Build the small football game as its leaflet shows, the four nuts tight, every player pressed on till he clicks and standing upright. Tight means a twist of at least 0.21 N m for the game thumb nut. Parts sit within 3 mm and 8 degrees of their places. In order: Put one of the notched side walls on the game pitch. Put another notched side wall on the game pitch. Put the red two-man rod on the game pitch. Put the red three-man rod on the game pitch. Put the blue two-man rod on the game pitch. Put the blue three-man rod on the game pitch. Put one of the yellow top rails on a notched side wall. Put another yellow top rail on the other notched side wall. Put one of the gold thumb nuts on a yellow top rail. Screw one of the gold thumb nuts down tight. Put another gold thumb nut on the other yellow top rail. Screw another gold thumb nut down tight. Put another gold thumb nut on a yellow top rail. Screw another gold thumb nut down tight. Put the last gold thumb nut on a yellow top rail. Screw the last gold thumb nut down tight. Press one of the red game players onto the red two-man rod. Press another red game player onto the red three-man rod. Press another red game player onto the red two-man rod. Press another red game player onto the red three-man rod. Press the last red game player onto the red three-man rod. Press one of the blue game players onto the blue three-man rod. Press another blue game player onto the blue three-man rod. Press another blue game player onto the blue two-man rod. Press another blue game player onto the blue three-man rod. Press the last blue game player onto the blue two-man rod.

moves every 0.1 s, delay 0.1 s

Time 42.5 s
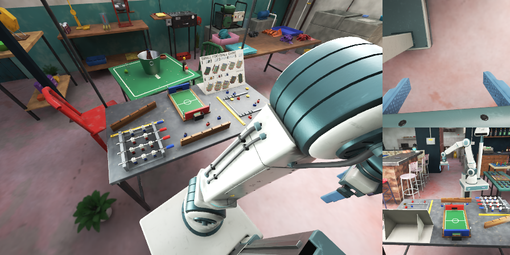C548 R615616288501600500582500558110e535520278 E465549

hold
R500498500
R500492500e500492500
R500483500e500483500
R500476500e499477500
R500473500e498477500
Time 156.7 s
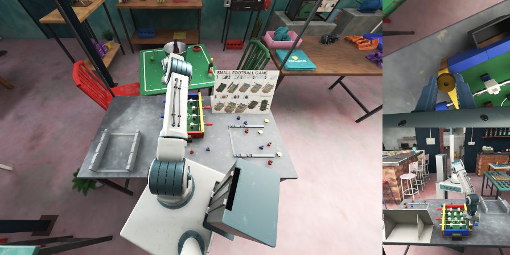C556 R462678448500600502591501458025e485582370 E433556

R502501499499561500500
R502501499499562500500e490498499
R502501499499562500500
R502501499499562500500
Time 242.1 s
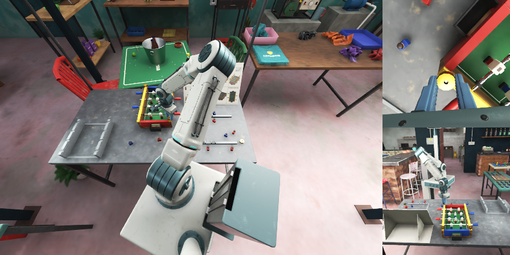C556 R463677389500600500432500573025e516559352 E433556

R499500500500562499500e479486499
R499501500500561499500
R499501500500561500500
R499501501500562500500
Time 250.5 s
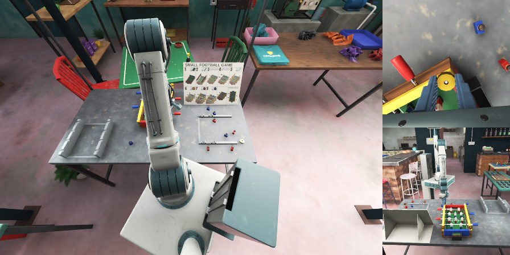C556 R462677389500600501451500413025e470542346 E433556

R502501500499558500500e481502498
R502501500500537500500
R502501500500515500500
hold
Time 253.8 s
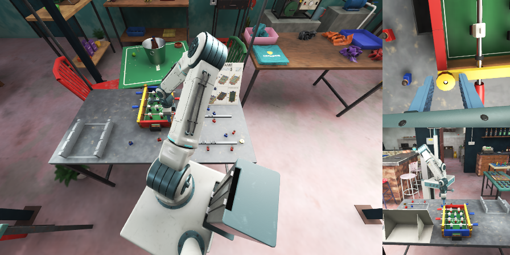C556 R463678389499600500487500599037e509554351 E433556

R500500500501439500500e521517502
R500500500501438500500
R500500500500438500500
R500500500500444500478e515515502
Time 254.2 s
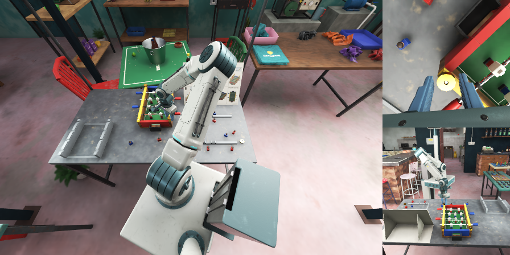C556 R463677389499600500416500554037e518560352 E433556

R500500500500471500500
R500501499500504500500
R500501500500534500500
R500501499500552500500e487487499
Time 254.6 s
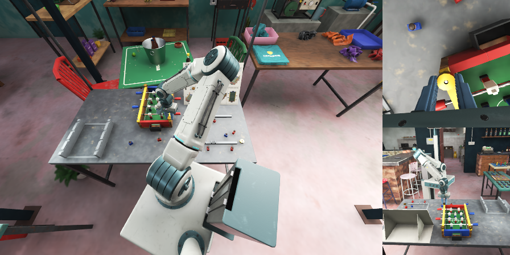C556 R463678389500600500405500531025e521563352 E433556

R500501500500561500500
R499501500499562500500
R499501500499562500500e481485498
R499501500500562500500
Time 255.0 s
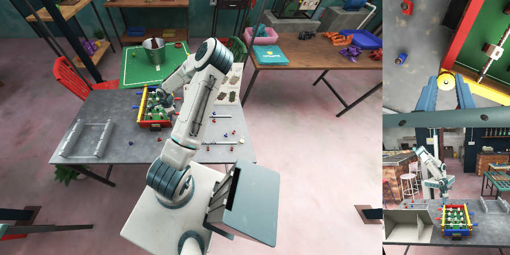C556 R463678390499600500458500591025e515558352 E433556

R499501500500562500500
R499501500500561500500e478487498
R499501501499561500500
R500501501499562500500
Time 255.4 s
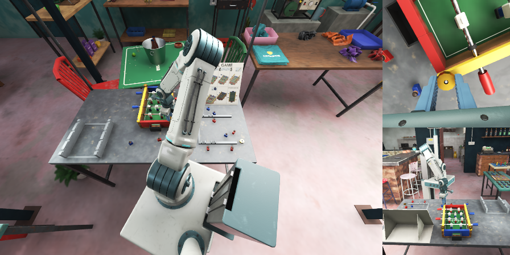C556 R463678389499600501542500591025e506551351 E433556

R500501501499562500500
R500501501500562500500e475490497
R500501502500562500500
R500501502500562500500
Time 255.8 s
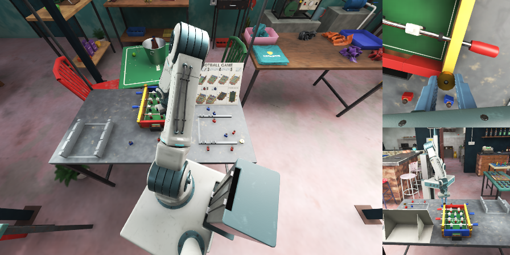C556 R462678389499600501596501527025e496547350 E433556

R500501502499561500500
R501501502499561500500e476495497
R501501502500562499500
R501501502500562499500e476497497
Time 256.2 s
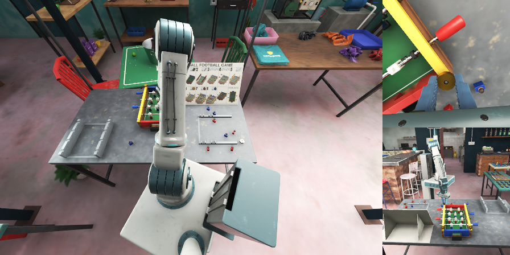C556 R462678389499600501584501445025e486544348 E433556

R502501501500562499500
R502501501500562499500
R502501501499562499500
R502501501499562499500e479500498
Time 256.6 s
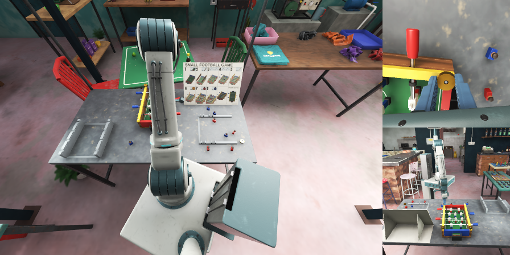C556 R462677389500600501512501401025e476542347 E433556

R502501501499561499500
R502501500500561499500
R502501500499562499500
R502501500499558500500
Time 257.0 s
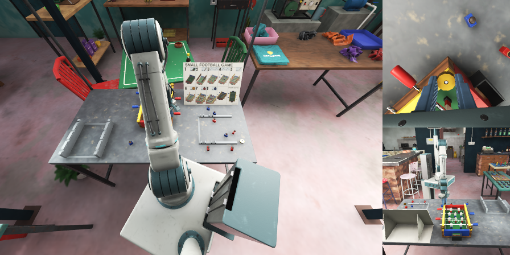C556 R462678389500600500433500426025e468542345 E433556

R502501500500538500500
hold
R502501500500503499500
hold
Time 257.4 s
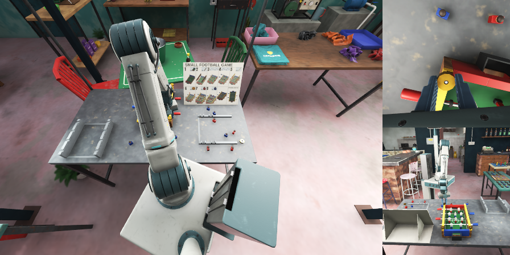C556 R462678389499600500407499462025e462543344 E433556

hold
hold
R500500500500500500500
hold
hold
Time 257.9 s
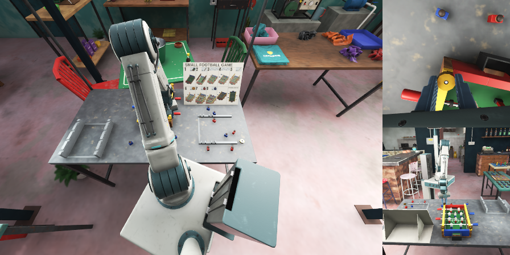C556 R462678389499600500407499463025e461543344 E433556

hold
R501500500500490500512
R502501500500479500500
R502501500500462500500
R500500500500448500500
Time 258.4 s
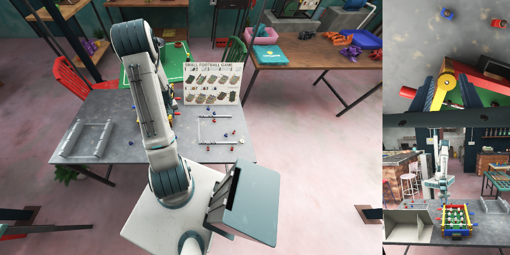C556 R462678389500600500413500451037e462543345 E433556

R499499500501440500500e522498503
R499500500501439500500
R500500500500439500500
R500500500500439500500
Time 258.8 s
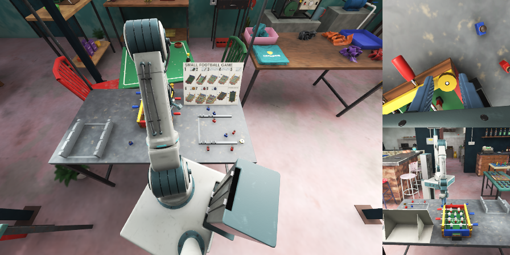C556 R462678389500600501472501404037e470542346 E433556

R500500500500440501500e526501503
R500500499500440501500
R500500500500439500500
R499500500500439500500e525504504
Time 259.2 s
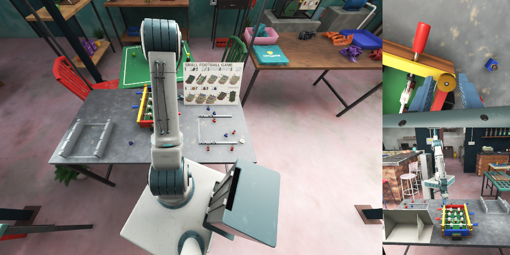C556 R462678389499600501554501416037e479543347 E433556

R499500500500439500500
R501500500500439501500
R500500500500439501500
R500500499501440501500e527509503
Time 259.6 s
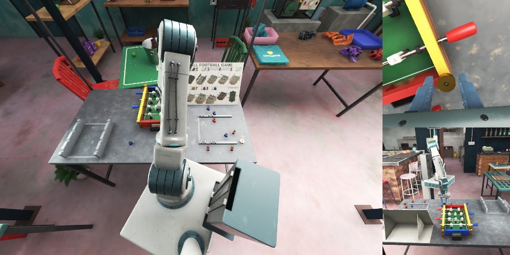C556 R462678389499600501599501486037e489545349 E433556

R500500499501440500500
R500500499500439500500
R499500500500439500500e526513504
R500500501500439500500
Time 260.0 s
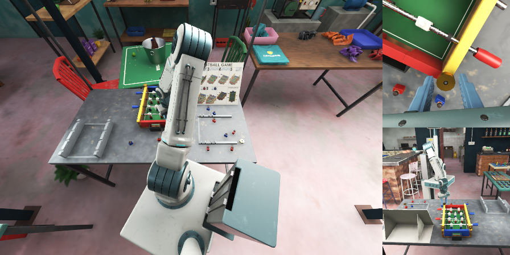C556 R462678389499600500576501565037e499548350 E433556

R500500500501439500500
R499500500501439501500e524515503
R500501499500439501500
R501500500500439500500
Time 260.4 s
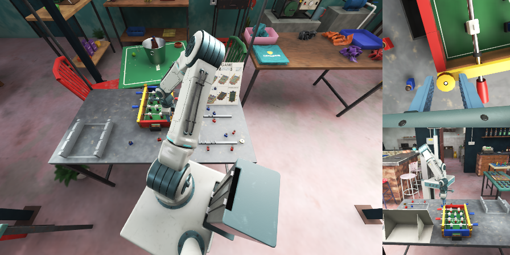C556 R462678389499600500500500600037e509553351 E433556

R500500500501439500500e519516502
R499500500501444500478
R501501499500472500500
R500500500500504500500
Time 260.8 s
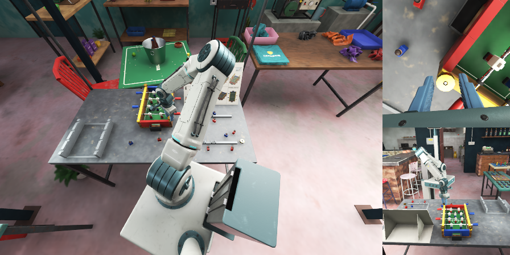C556 R462677389499600500426499567037e517560352 E433556

R499500500500533500500e491492500
R499500500499550500500
R499500500499559500500e482486498
R499500500500560499500
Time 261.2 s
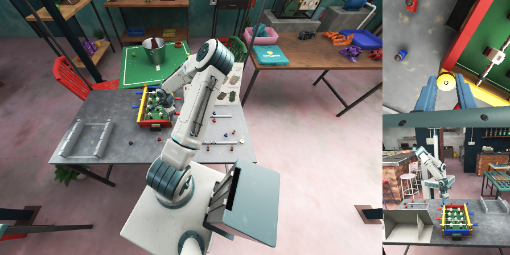C556 R462678389499600500451500587027e514558352 E433556

R499500500500560499500e479486497
R499500500499560500500
R499500501500560500500
R500500501500560500500
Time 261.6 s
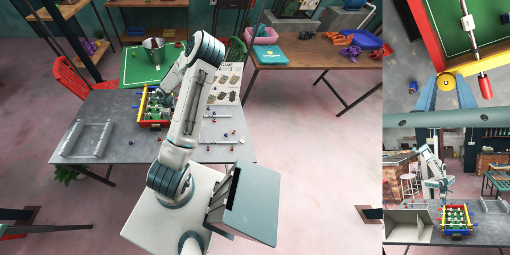C556 R462678389499600500532500595027e506552351 E433556

R500500501500560500500e477489497
R500500501500560500500
R500500501499560500500
R500500501499558500500
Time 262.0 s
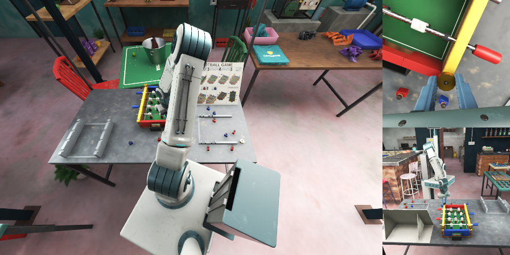C556 R462678389499600501592501540027e496547350 E433556

R500500501500547500500
R500500501500535500500e487496498
R500500501500528500500
R501500501500527499500
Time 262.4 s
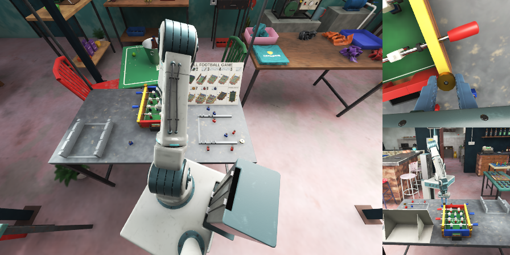C556 R462678389499600501597501474027e488544349 E433556

R501500501500527499500
R501500501500527499500
R501500501500526500500e492498499
R501500501500526500500
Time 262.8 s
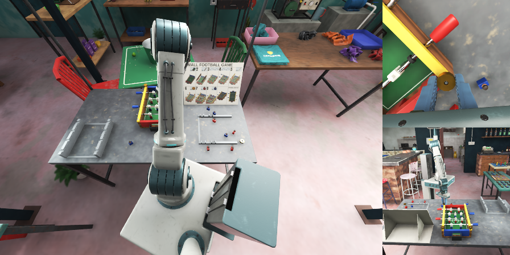C556 R462678389499600501580501440027e483543348 E433556

R501500501500526500500
R501500501500527499500
R501500501500527499500
R501500501500527500500
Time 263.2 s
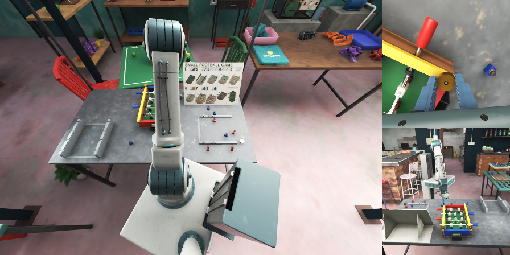C556 R462678389499600501553501415027e479543347 E433556

R501500501500527500500e493499499
R502500501500527500500
R501500501500527499500
R500500500500525499500
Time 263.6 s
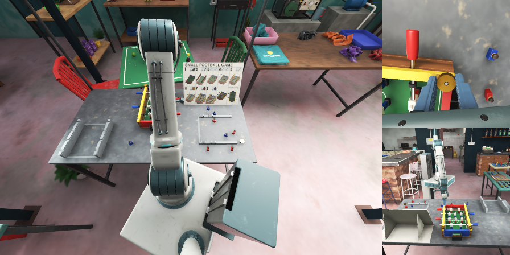C556 R462678389499600501518501402028e476543347 E433556

R499500501500519500500
R500500501500513501500
R500500501500510500500
R500500501500509500500
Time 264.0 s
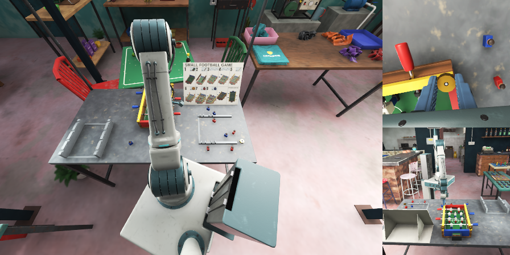C556 R462678389500600500490500401026e473542347 E433556

R500500501500508500500
R500500501500510500500
R500500501500516500500
R500500501500521500500
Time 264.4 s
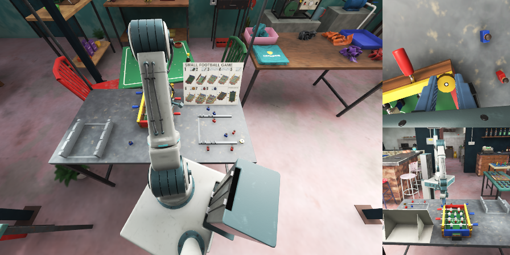C556 R462678389500600500477500403026e471542346 E433556

R500500500500499500500
hold
hold
hold
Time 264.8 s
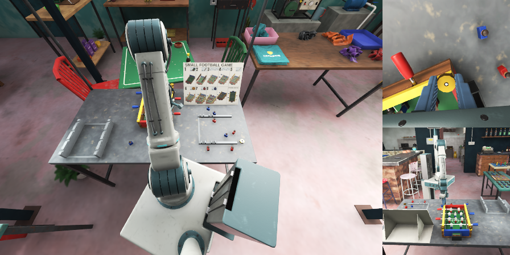C556 R463678389500600500471500404026e470542346 E433556

hold
R500500500500499500515
hold
hold
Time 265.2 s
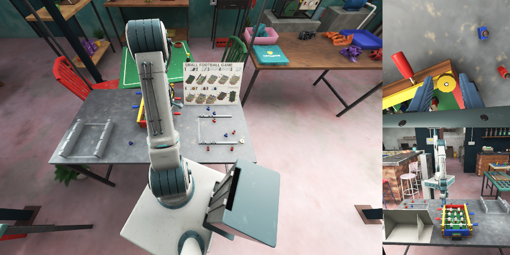C556 R463678389500600500472500404040e470542346 E433556

R500495500
R500489500
R507478498500498500500
R518470494500495500500
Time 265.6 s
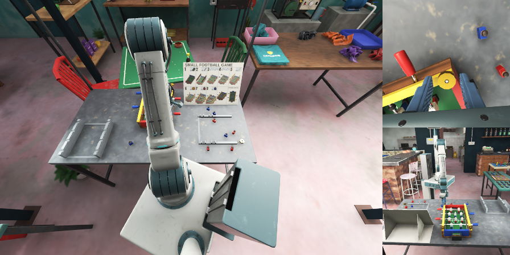C556 R463675389500600500472500404040e470541345 E433556

R536472490500492500500
R551482486500488500500e536484482
R562492483500485500500e543490487
R566497482500484500504e544493488
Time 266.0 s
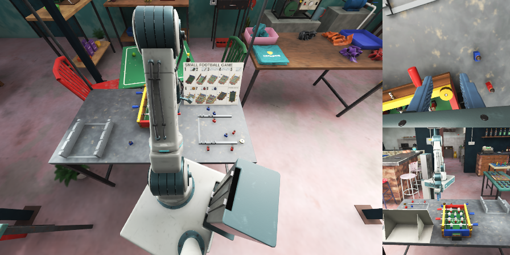C556 R479666385500600500485500401040e480534337 E433556

R567500481499484500500
R566501481500483500500
R567500481500483500500
R567499482500484500500
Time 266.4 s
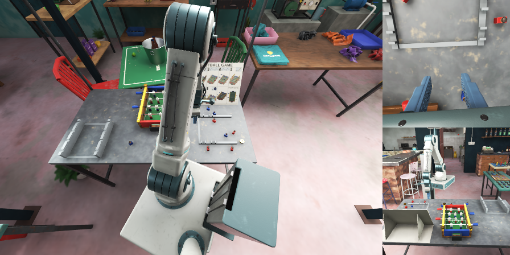C556 R506666377500600500509500400044e497532332 E433556

R567500482500484500500
R567501482500484499500e541506482
R567502482500484499500
R567504482500483500500
